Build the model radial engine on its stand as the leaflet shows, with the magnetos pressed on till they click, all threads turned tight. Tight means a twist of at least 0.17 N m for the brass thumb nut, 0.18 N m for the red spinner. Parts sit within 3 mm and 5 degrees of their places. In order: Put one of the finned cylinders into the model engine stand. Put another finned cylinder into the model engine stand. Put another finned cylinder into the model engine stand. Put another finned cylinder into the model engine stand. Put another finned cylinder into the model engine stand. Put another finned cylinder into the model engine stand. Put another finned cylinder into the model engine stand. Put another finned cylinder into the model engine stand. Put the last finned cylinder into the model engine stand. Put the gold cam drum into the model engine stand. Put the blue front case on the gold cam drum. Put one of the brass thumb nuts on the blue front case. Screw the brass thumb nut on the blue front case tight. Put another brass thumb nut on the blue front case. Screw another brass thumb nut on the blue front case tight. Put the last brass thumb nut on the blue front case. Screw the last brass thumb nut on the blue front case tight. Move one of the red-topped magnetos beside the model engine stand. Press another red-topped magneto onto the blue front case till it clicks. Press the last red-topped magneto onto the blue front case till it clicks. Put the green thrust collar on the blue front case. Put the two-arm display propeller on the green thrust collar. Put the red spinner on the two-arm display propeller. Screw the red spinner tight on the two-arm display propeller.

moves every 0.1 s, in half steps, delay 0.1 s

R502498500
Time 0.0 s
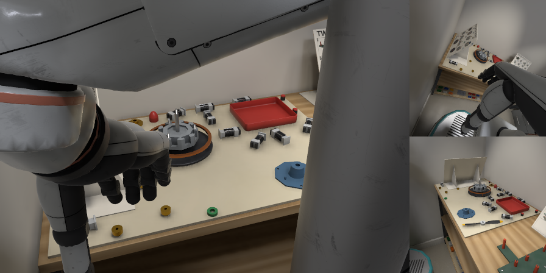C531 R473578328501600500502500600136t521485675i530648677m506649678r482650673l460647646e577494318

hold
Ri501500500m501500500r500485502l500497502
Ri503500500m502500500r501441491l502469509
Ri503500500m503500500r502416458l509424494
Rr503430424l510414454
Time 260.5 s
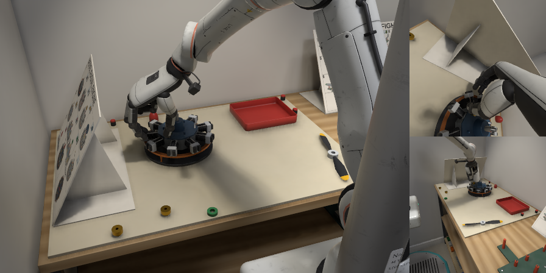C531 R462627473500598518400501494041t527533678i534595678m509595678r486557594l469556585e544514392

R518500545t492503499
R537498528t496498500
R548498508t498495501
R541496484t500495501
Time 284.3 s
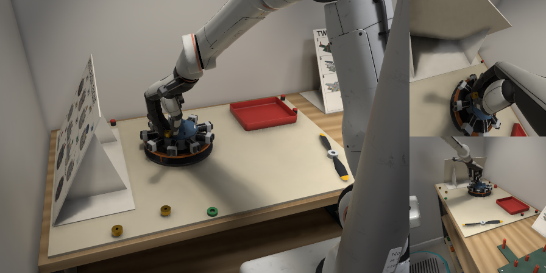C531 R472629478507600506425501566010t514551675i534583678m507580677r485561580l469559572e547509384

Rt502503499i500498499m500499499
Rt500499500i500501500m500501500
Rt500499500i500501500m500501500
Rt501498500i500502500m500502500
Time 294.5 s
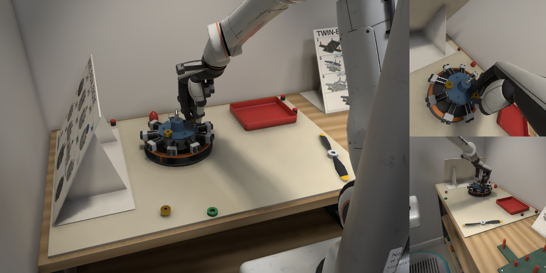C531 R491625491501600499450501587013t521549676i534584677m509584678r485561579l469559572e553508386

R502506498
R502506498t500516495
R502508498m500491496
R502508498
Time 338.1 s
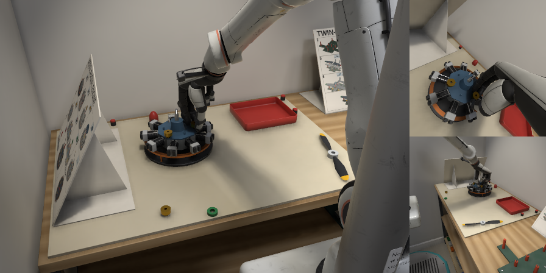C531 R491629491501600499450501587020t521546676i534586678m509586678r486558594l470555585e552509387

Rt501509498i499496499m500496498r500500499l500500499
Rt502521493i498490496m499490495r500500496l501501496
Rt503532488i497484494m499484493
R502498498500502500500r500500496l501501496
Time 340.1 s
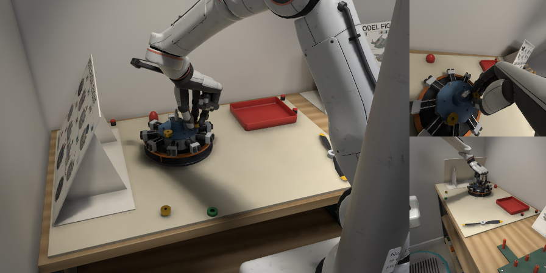C531 R490629491500600499556500583012t519550676i534583677m508584678r486560580l469560572e536516391

R502496498498510498500
hold
Rt508529489i496484495
Rt506522492i497488496m500488495
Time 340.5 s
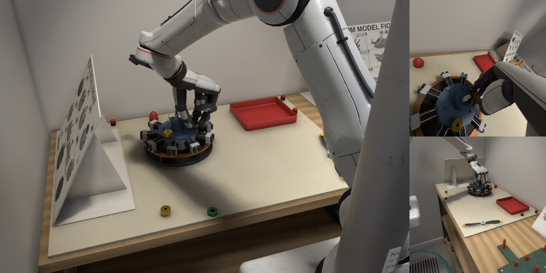C531 R490629491501600499567500574012t519550676i534583677m508584678r486560580l469560572e533519394

Rt502508498i499496499m500496499
Rt500499500i500500499m500501500
Rt500499500i500501500
Rt500498499i500502499m500501499
Rt500498500i500502500m500502500
Rt500494500i500505500m500505500r500499502l500499502
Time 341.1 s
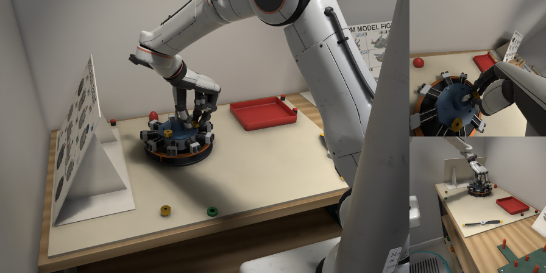C531 R490629491501600499567500574017t519548676i535586678m508587678r486560580l469560572e533519393

Rt501494501i499507500m500507500r501496504l500500504
Rm500504500r500498508l500498505
Rt502497501i499502500r500499506l501497508
R502500498500496500500r500500504l502496505
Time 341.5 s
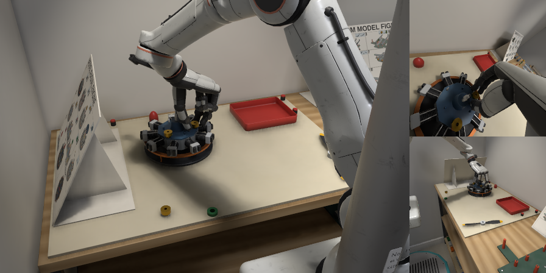C531 R490629490501600499567500574030t520542676i534593678m508593678r486557584l468559576e533519393

R502500498500486500500t501499500r500500503l501499503
R504498500500472502500r500500503l501500503
R504496500500460502500m501500500r500500503
R504496498500452500500r500500503
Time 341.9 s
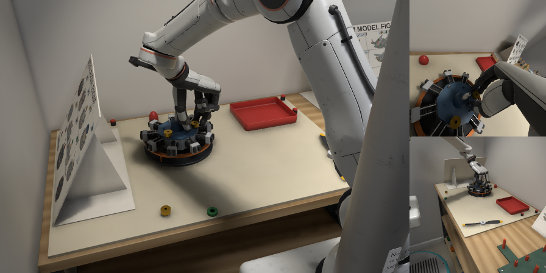C531 R490629491501600499558500581031t521540677i533592678m508593678r486557590l470556582e535517392

R504496498502446500500r500500503
R504496498502444502500
R504496498500444502500l500499501
R504496500500446502500
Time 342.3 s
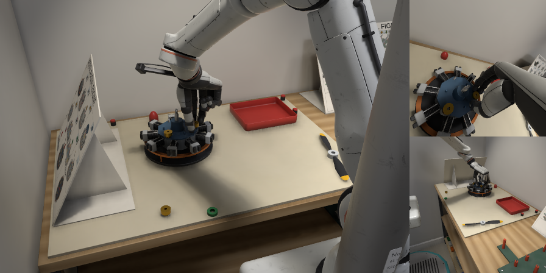C531 R490629490502600499521501598031t521540677i533592678m509593678r486557593l470556584e543512387

R504498498500446502500
R504498498500450502500
R504496498502458502500
R504494500502466502500
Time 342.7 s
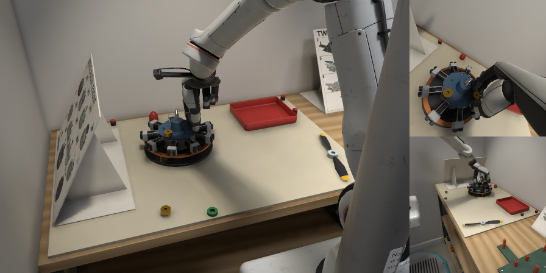C531 R491630490502600498481502598031t521540677i533592678m509593678r486557594l470555585e548510386

R504496500500474502500
R502498500500478502500
R502498498500480502500
R502498498500484502500
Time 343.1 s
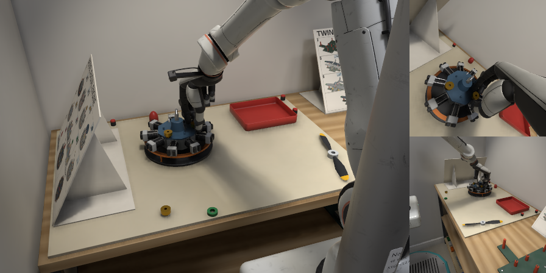C531 R491629490502600499459501591031t521540677i533592678m509593678r486557594l470555585e551509386

R502498498500488502500
R502498500500492502500
hold
R502498498
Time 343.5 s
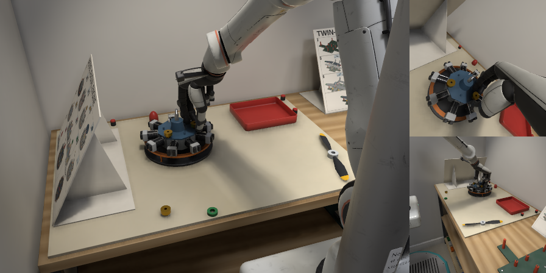C531 R491629491501600499451501587031t521540677i533592678m509593678r486557594l470555585e552509387

hold
hold
Rt500503500i500498500m500497500
Rt500505500i500496500m500495500
Rm500495500
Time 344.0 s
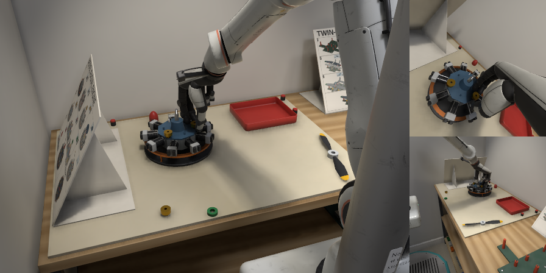C531 R491629490500600499450501587028t521542677i533591678m509591678r486557594l470555585e552509387

Rt500504500i500496500m500495500
Rt500504500i500496500m500495500
Rt500504500i500496500m500494500
Rt500499500i500496500m500499499
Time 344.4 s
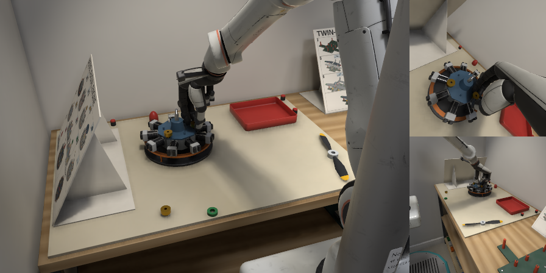C531 R491629491500600499450501587018t522546677i534587678m509586679r486557594l470555585e552509387

Rt500506498i500498499m499496498l500500499
Rt501519494i499493497m499491495r500500497l501501497
Rt503529490i498488496m499486494r500500496l501501496
Rt502522493i498490497m499488495r500500496l501501496
R502498498500510500500t503523492i498490497m499488495r500500496l501501496
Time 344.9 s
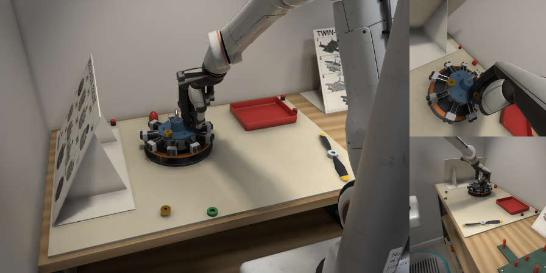C531 R491629490500600499450501587014t521549676i534584677m509584678r486557590l470556582e552509387

R502498498500522500500t503526491i497489496m499486494r500500496l501501497
R502498498500526500500t503525491i498489496m500487494r500501496l501501497
R502498498500526500500t503524491r500501496l500501497
R502498496500530498500t503522492i498490496m500488495r500501496l500500497
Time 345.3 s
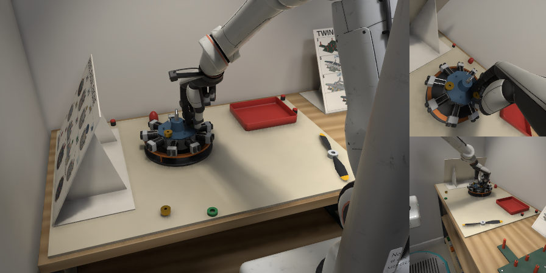C531 R491629490500600499464501593014t521549676i534584677m509584678r486558586l470557577e551509386

R500498496500536498500t504525491i497489496m499486494r499501496l500501497
R500498498500540500500t504528489i497486495m499484493r499501496l500501497
R502498498500548500500t505529489i497485495r499501497
R502498498500552500500m499483493r500502498l500501498
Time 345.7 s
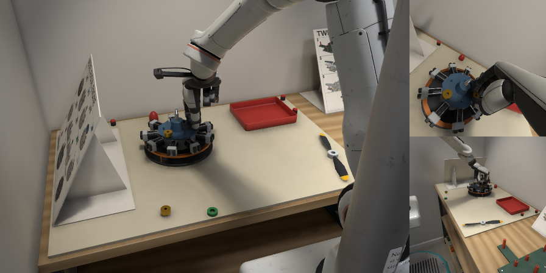C531 R491629490500600499491501600014t520550676i534585677m509585678r486559581l469559573e548509385

R500498498500554498500l500501499
R502498498498556498500
R502498498498556498500
R502498498500554500500t507527490i498488495m499484492r499501499
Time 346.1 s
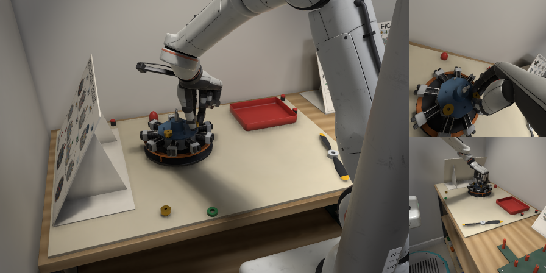C531 R490629491500600499532500595014t518549676i534584677m509585679r486560580l469560572e542512388

R504498496500554500500t509530488i497487495m499481491
R504498496498550498500
R500498498498532498500m499484492
Rt510526491i497488496m499486494
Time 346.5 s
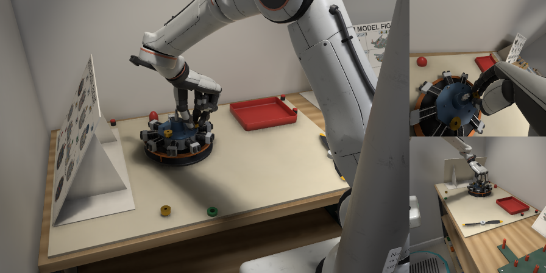C531 R490629491501600500565500576012t517551675i534584677m509584678r485561579l469560572e535518392

Rt510522492i498489496m499486494
Rt511525491i497488496m499484493
Rt508521493i498490497m499488495
R504498498t502507498i499497499m500496498
Rt499499500i500501500m501500500
Rt499499500i500502500m501501500
Rt500498500i499502500m500501500
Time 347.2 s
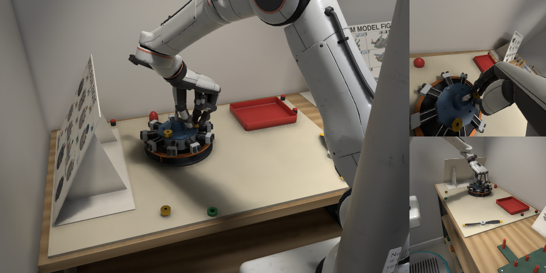C531 R490629491501600500567500575014t518550676i534585677m509586678r485561579l469560572e533519393

Rt500498500i499502500m500502500
Rt501494500i500505500m500506500r500499502l500499502
Rt502493500i500508500m500507499
Ri500508500m500504499r500497509l501497507
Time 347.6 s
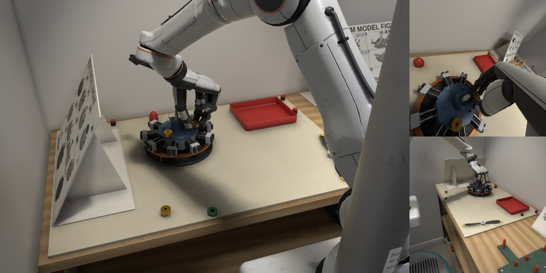C531 R490629490501600499567500575021t518546676i534588678m509589678r485561580l469560572e533519393

Rt502497501i500502501m500501500r500498506l502496506
R502498498500498502500i500498501l501498507
R502498498500486502500i500497500r500498505l500501504
R504496500500472500500t501500500l500501504
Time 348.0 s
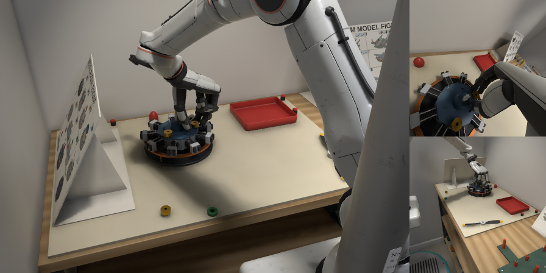C531 R490629490501600499566500575032t520540676i534594678m509593678r486558587l469555580e534519393

R504496500500460500500
R502498498500452500500r500501502
R504498498502446500500r500501502l501499501
R504496498502444502500r500501502
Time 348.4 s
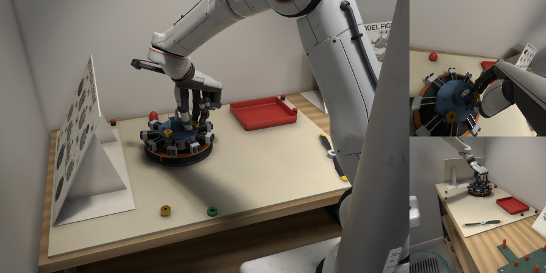C531 R490629490501600499542501591031t521540676i534592678m509593678r486556592l469556583e539514390

R504496498500444502500l501499501
R504496500500444502500
R504498498500446502500
R504496498500450502500
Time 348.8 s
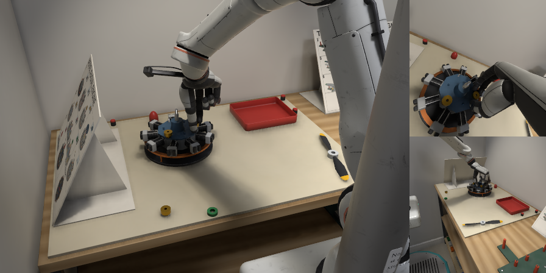C531 R491630490502600499500501600031t521540676i534592678m509593678r486557594l470555585e546510386

R504496498500458502500
R504496500502466502500
R504498500502474502500
R502498500500478502500
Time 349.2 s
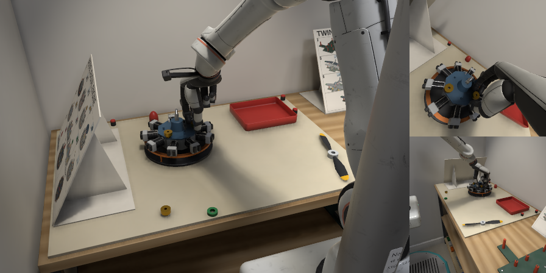C531 R491629490502600499468501595031t521540676i534592678m509593678r486557594l470555585e550509386

R502498498498482502500
R502498498500484502500
R502498498500488502500
R502498500500492502500
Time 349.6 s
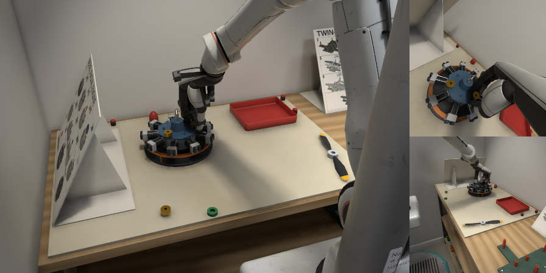C531 R491629490501600499454501589031t521540676i534592678m509593678r486557594l470555585e551509387

hold
R502498498500498500500
hold
hold
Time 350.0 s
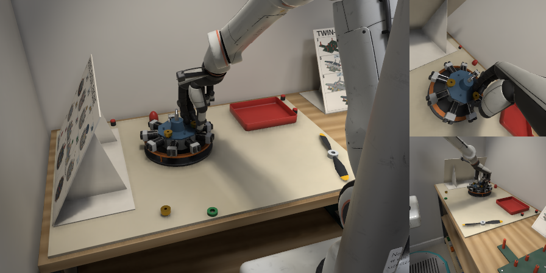C531 R491629490501600499450501587031t521540676i534592678m509593678r486557594l470555585e552509387

Rt500502500i500498500m500497500
Rt500504500i500496500m500495500
Rt500504500i500496500m500495500
Rt500504500i500496500m500494500
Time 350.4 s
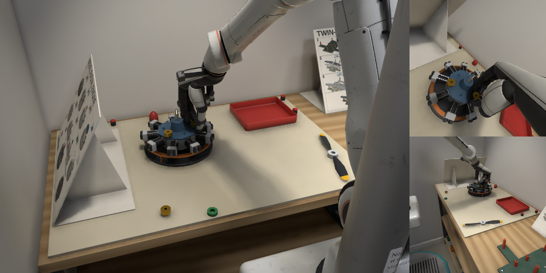C531 R491629490501600499450501587025t521543676i534590678m509589678r486557594l470555585e552509387

Rt500504500i500496500m500495500
Rt500504500i500496500m500494500
Rt500501500i500495500m500500499
Rt500505499i499498499m500496498
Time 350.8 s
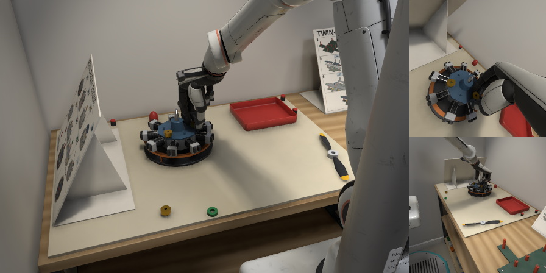C531 R490629491501600499450501587018t521546677i534586678m509585679r486557594l470555585e552509387

Rt501517494i498493497m499490495r500501497l500501497
Rt502524492i498490496m499486494r500500496l501500496
R502498498500502500500t502522493m499487495r500500496l501501496
R502498498500512500500i498489497r500500496l501501496
R502498496500522500500i498490497r500500496l501501496
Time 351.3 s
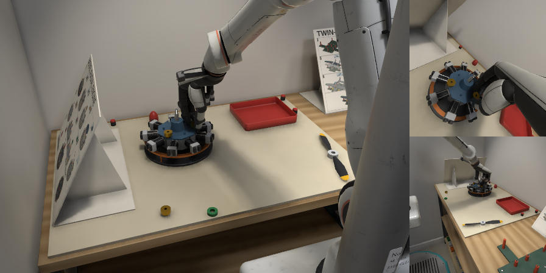C531 R491630490501600499450501587015t521548676i534585677m509585678r486557590l470556581e552509387

R502498496500526500500t503523492i498489496m499486494r500501496
R502498498500528500500t504527490i498487495m499483492r500501496l500501497
R502498498500532500500t505530488i497486494m499482491r500501496l500501497
R502498498500536500500i497486495r500501496l500501497
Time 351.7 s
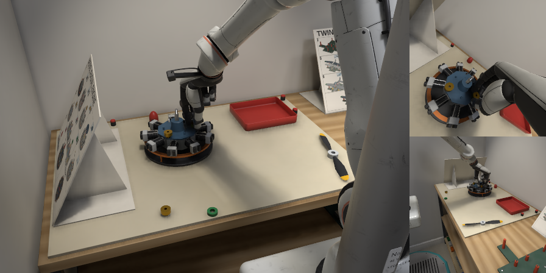C531 R491630490500600499467501594014t520549676i534583677m508585678r486557585l470557577e550509386

R500498498500540498500t506529489m500483492l500501497
R502496498500546498500r499502498
R502496500500552500500t508525491i497488496m500484493r499502498l500501498
R502496498500554500500t510528489i497487495m499482492
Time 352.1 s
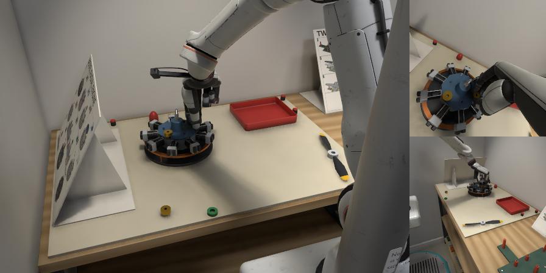C531 R490630490500600499498501600011t517551675i534582677m509585678r486559581l469559573e547510386

R502496498500556498500t512529489i497488496r500502499
R504496498498556498500
R504496498498554498500t513528489
R504498498498554498500
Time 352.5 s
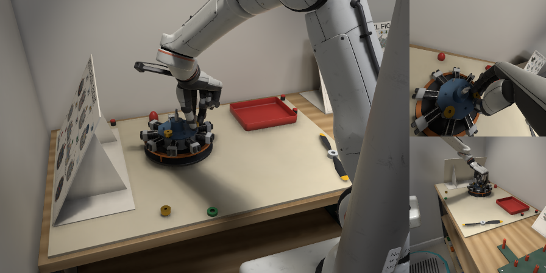C531 R490629491500600500538500592011t515551675i534581677m509585678r486561580l469559572e540513389

R504498496498550500500t515529489m499481491
R504498496498532500500
hold
Rt517529489m499480490
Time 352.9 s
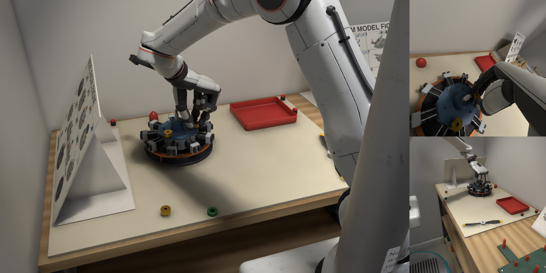C531 R490629491500600500566500575011t514551675i534580677m509586679r486561580l469559572e534518393

hold
Rt513521494i497492497m499485494
Rt504506498i499498499m500496498
Rt500499500i500501500m500501500
R506498494t500499500i500502500m500501500
Rt501498500i500502500m500501500
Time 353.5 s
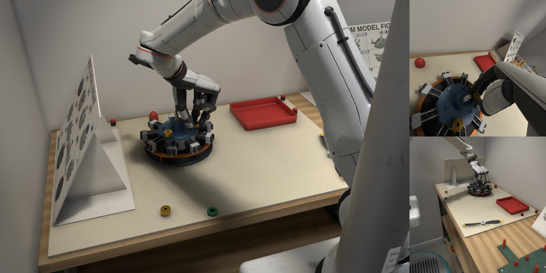C531 R490629491501600500566500575014t514549675i535582677m509588679r486561580l469559572e534519393

Rt501498500i500502500m500501500
Rt502493500i499506500m500505499r500499502l500499502
Rt504493501i499508500r500496505l501498505
Rt505494501i499508500r500497509l501496506
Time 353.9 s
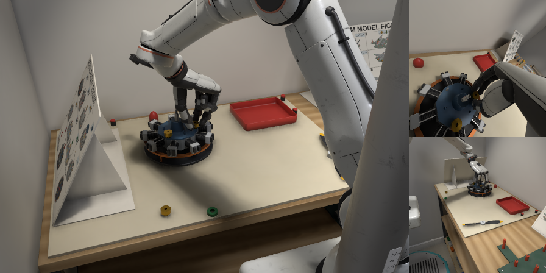C531 R490629490501600499567500574023t515545675i535588678m509591678r486560581l469559573e534519393

Rt504497501i499504500r500500506l501498507
Rt503499501r500500504
Ri500499501r500500503l500501504
Rr500500503l500500502
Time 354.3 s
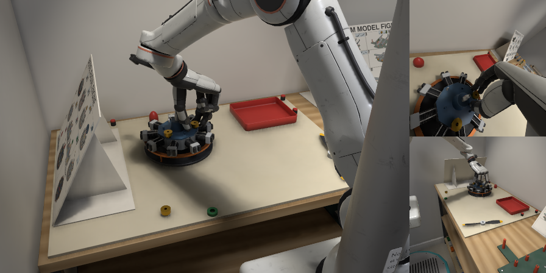C531 R490629490501600499567500574032t520540676i534593678m509593678r486558589l469556581e534519393

Ri500499500m500499500r500500503l500500503
Rr500500503l501500502
R502492498t501498500i500501500m500501500l501500502
R502474498i500502500r500499502l501499501
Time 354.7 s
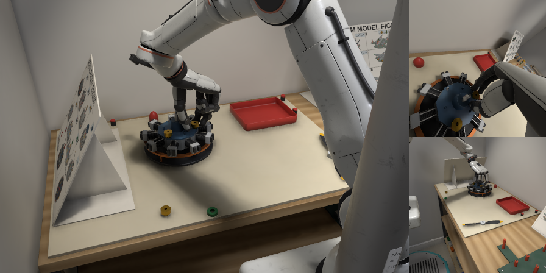C531 R490629490501600499567500574031t521540677i534592678m509593678r486558593l469556584e534519393

R500456492500496500500
R498458464500484498500
R495474432498470498500
R492496408498460498500
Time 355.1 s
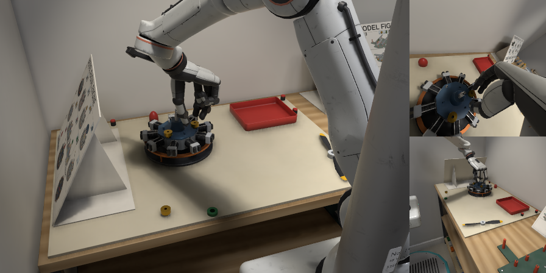C531 R490622485502600499560500580034t522539677i534594678m509594678r486557594l470555585e536515389

R489512393498452496500
R487520387498450496500
R487520383498448496500
R489522383498448496500
